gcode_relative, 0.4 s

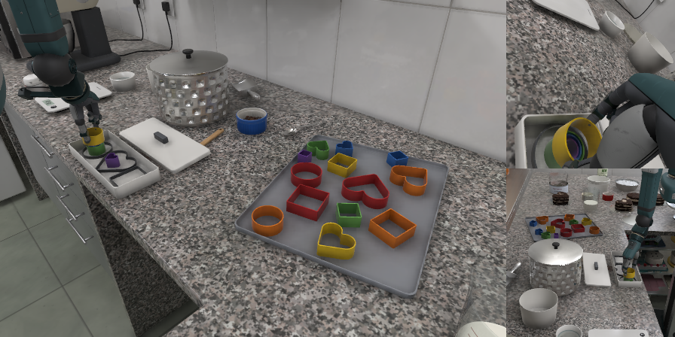R 272 418 64, -4 2 -100, 54 84 0, 32, tips 15 14 124, 15 77 125, 6 44 69. Base. Camera 190 -519 498, 43 71 -56, 84 -53 -3

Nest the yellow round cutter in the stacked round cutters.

G91 G1 X-1.2 Y0.5 Z-1.9 A-1.3 B-2.7 C4.3 S16.6
